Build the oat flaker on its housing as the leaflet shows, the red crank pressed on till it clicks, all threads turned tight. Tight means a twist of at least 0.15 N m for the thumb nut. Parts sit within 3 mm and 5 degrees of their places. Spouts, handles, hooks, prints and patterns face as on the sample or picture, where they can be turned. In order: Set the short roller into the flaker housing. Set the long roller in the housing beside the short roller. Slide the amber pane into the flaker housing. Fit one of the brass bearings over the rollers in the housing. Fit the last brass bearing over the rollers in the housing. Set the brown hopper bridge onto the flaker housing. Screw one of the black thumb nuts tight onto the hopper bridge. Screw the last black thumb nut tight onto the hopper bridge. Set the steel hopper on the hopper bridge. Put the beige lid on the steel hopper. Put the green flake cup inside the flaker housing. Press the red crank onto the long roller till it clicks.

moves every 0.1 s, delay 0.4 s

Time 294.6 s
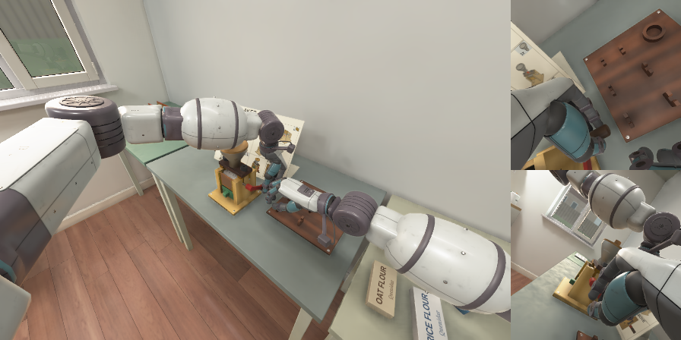C537 R512620364456580541442440555004t521546653i530570654m506570655e634591251 L513628386469588464445452432016t521463653i530428655m506426654e409545348 E522537

R491500509
R492500508
R491501509
R490502509m499508504
R490503510i500504502m499512506
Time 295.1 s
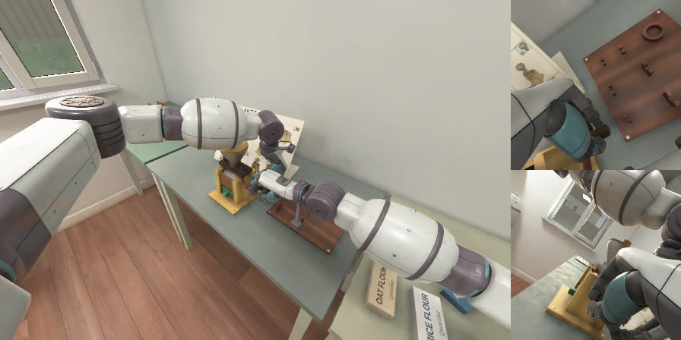C537 R501620374455579541442439554002t521546653i530570654m506567653e624594261 L513628386469588464445452432016t521463653i530428655m506426654e409545349 E522537

R491504510i500507503
R492505510i500510504m499519509
Ri500513505m499522510
Ri500515505m499525511 Lt504480494
Ri500517506m499527512
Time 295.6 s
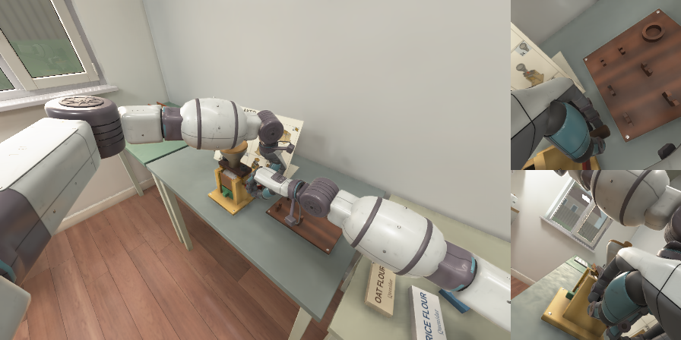C537 R498619377455579542442438554000t521545653i530562652m507556647e621596265 L512628387468588464445452431016t520463653i530428655m506426654e409545349 E522537

Ri500519506m498530512
R493506508i500521506m498532513
R498506504i500522506m498534513
R505506498i500523505 L501501501
R517504487i500521504m498535512 L501501500
R528500477i500516502m499531509 L502501499
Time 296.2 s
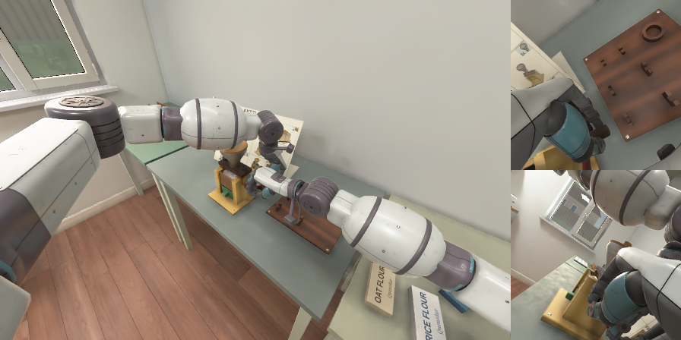C537 R498619377455579542443438554000t521545653i530562653m507558648e621596264 L512628387468588464445452431016t520463653i530428655m506426654e409545349 E522537

R537494468i500505500e536480466 L503500498
R542490463i500489498m500493498e539474462 L504500497
R541486463i500485497m500482495e537469461 L504500497
R537485466i500487498m501481495e533466464 L504500497
R528488474i500494499m501485496e525470473
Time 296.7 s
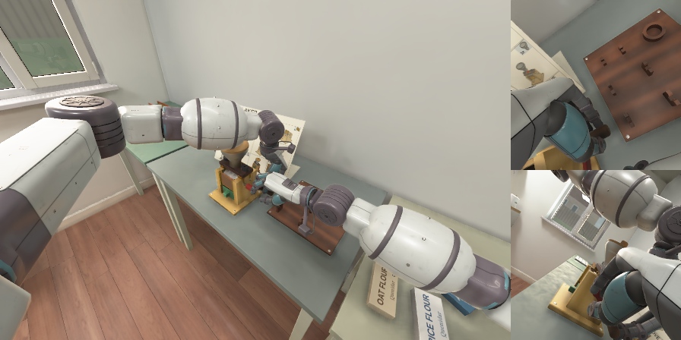C537 R510619365455579542442439554025t522546653i530587658m505596662e633593251 L514628385469588464445452432016t521463653i530428655m506426654e410545348 E522537

R519493483e516479482
R509497491e508487492
R504498497m500498499e503493498
Re501497501
R501500500 Lt506480494
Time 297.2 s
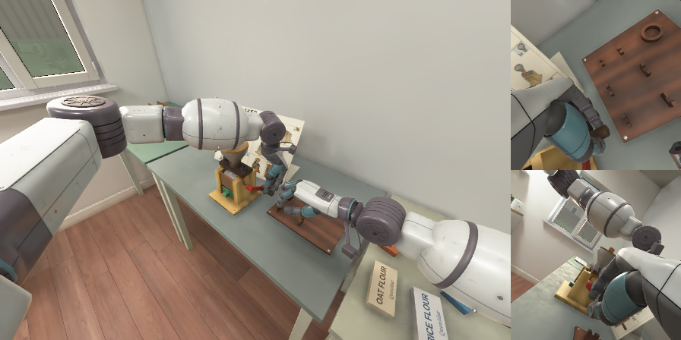C537 R527613351455579542442439554005t522546653i530571655m506572655e647580235 L514628385469588464445452432016t520463653i530428655m506426654e410545349 E522537

hold
hold
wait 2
R502500500
hold
hold
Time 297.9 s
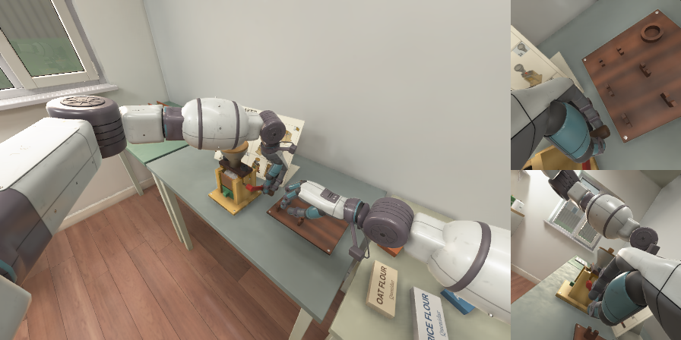C537 R528613350455579541442439554004t521546653i530571655m506570654e648578235 L514628385468588464445452432016t520464653i530428655m506426654e410545348 E522537

hold
L500500501
L497501503
L496503502
L496506499501500499500
L497505499
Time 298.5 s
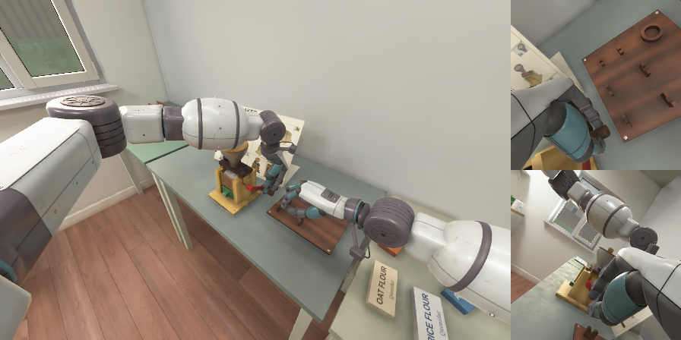C537 R528613350455579542442439554004t521546653i530571655m506570654e648578235 L514628385469588464445452432016t521464653i530428655m506426654e410545348 E522537

hold
L499502501
hold
Rt500498500i500501500m500502500 L498502501t503486496i499511496m500504498
Rt500494500i500505500m500505500 L496505499501499499500t501495499i500504499m500501500
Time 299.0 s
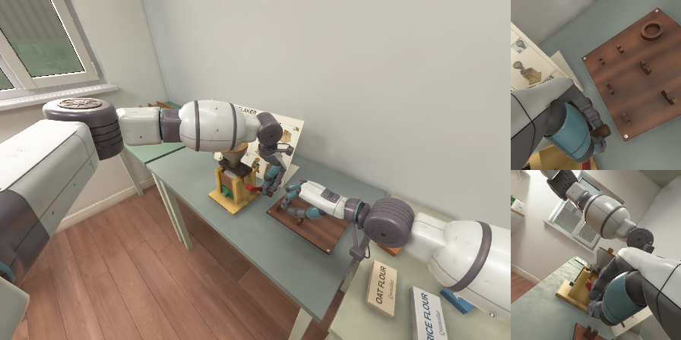C537 R528613350455579542442439554004t521546653i530571655m506570654e648578235 L512629385469588464444453432016t522463653i530427655m506426654e408546348 E522537

Rt500491500i500508500m500508500 L494509496502499498500t500501500i500499500m500499500
R499500500t500490500i500510500m500510500 L491513491503500498500
Rt500489500i500511500m500511500 L488514488504500497500i500498500m500498500e481502493
Rt500489500i500511500m500511500 L486513485504500497500t500499500i500498500
Rt500491500i500509500m500509500 L485511484503500496500t500500499i500496500m500497500
L484510483503500497500t499502499i500494500m500494500
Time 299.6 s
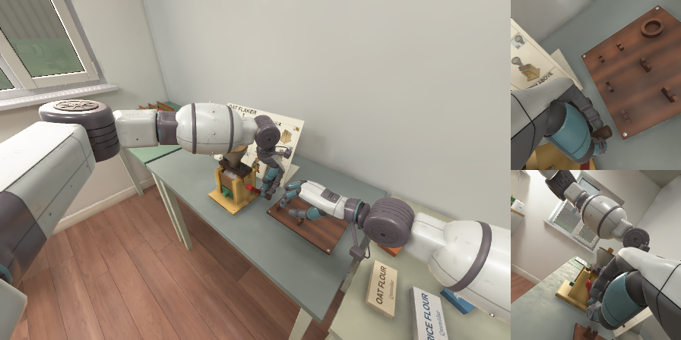C537 R528613350455579542442439554020t521538653i530578655m506578654e648578235 L510632383471589466444455430020t523466653i530427655m506425654e404547347 E522537

L485508484503500497500i500492499
L489502488t499501500i500495499
L492500492501500499500t500499501
L496500495501500499500t500498500
Lt500497500
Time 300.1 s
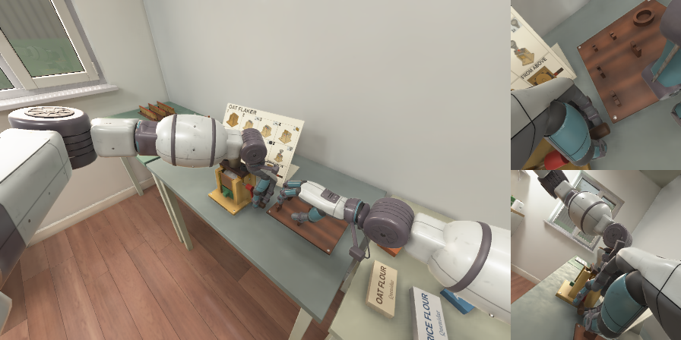C537 R528613350455579541442439554045t521526653i530591655m506591654e648578234 L503637375476593472441463428029t522469653i530420655m506419654e392549341 E522537

L500500500t500498500
hold
hold
hold
hold
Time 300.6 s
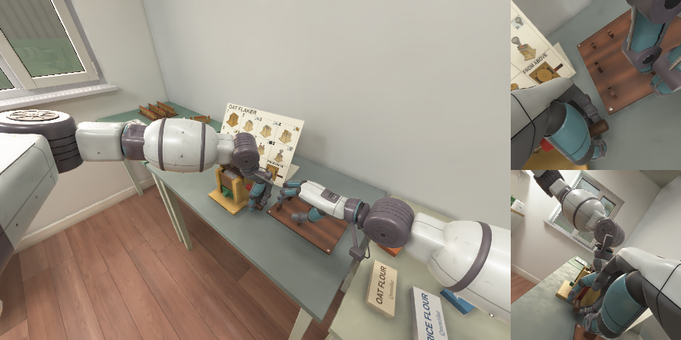C537 R528613350455579542442439554045t521526653i530591655m506591654e648578235 L501637373478594473441465427029t522467653i530418654m506418654e388549340 E522537

R499500500
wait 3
L500496500t500504500i500496500m500495500
L500490500t500508500i500492500m500492500
L502481499t500510500i500490500m500490500e499489500
L503475497t500510500i500491500m500491500
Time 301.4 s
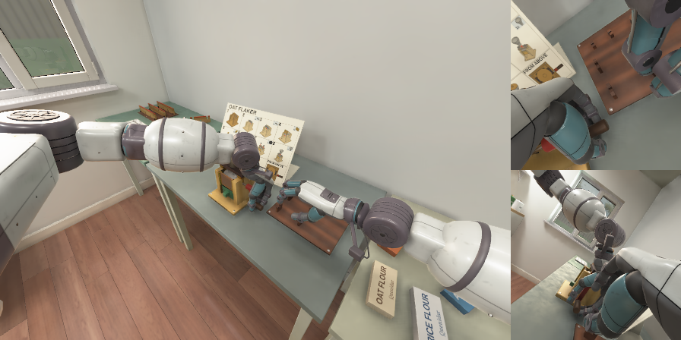C537 R527613350455579542442439554045t521526653i530591655m506591654e647578235 L501637373478594473441465427029t522467653i530418654m506418654e388549340 E522537

L504476497t500506500
L503483497
L502490499
hold
hold
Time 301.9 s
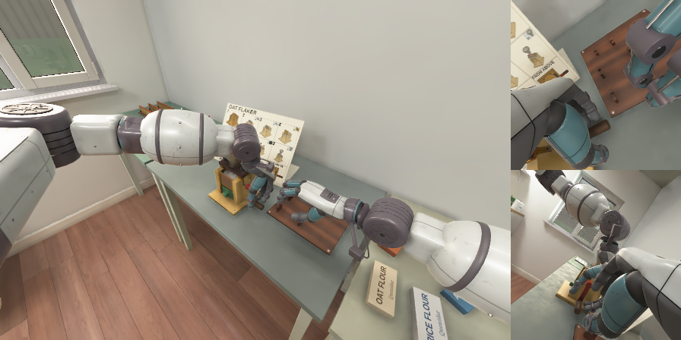C537 R527613350455579542442439554045t521526653i530591655m506591654e647578235 L502628372478594473441465427053t521479653i530405654m506405654e388545340 E522537

L500503500
L501506499
L501511499
L502514499
L501513499
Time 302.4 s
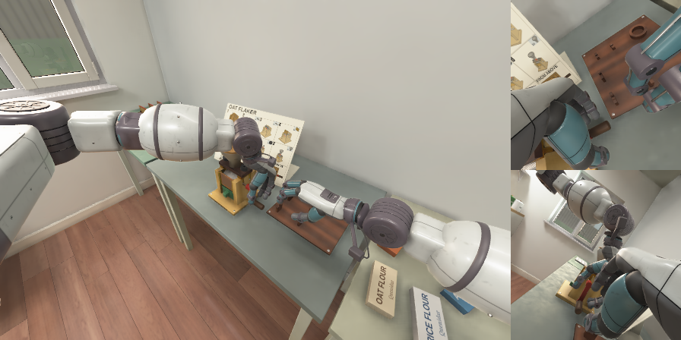C537 R527613350455579542442439554045t521526653i530591655m506591654e647578235 L502625372478594473441465427055t521479653i530405654m506404654e388545340 E522537

L500510499
L498506498
R500500500 L497503497
L497501496
L497501496e498496499
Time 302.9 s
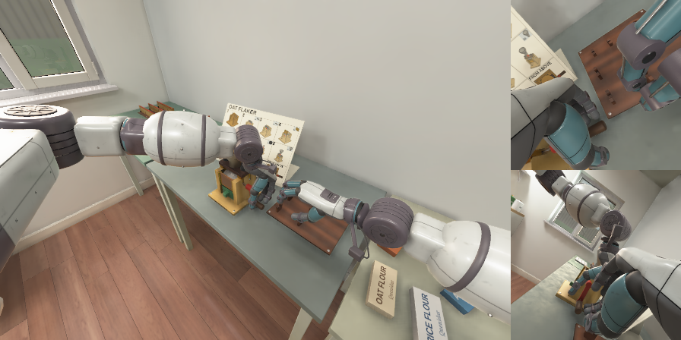C537 R527613350455579542442439554045t521526653i530591655m506591654e647578235 L503631371478594473441465427055t521479653i530405654m506404654e389547340 E522537

L498500498
L499499499
hold
L500500501
L502500503
